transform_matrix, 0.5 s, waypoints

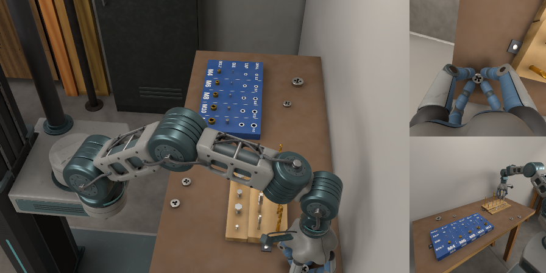R 652 -235 18, 0 0 -100, 50 87 0, 24, tips 0 -21 158, 21 0 158, 0 22 157, -22 0 157. Base. Camera 510 -789 980, -9 70 -71, 99 12 -2
matrix: -0.869 0.495 0.002 0.652 0.495 0.869 0.000 -0.235 -0.002 0.001 -1.000 0.018; gripper: 0.024; thumb: 0.000 -0.021 0.158; index: 0.021 0.000 0.158; middle: 0.000 0.022 0.157; ring: -0.022 0.000 0.157
base: 0.000 0.000 0.000

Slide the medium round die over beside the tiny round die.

matrix: -0.870 0.494 0.003 0.653 0.494 0.870 0.002 -0.234 -0.001 0.003 -1.000 0.015; gripper: 0.005; thumb: 0.000 -0.014 0.155; index: 0.013 0.000 0.154; middle: 0.000 0.014 0.154; ring: -0.013 0.000 0.154
